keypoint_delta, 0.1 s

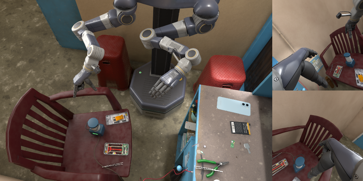R -322 936 542, 5 94 -33, -91 -10 -40, 72, tips 15 -12 123, 15 106 124, 6 44 74, -10 40 67, -21 39 60. L 75 883 519, -45 86 -23, 60 49 63, 96, tips 15 12 123, 21 -106 124, 4 -106 125, -13 -107 122, -28 -104 102. Camera 1768, -4 86 51, 100 4 0

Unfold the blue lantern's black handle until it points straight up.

R507537490495494475494497503t500500500i500500500m500500500r500500500l500500501 L492529514505501494490499512
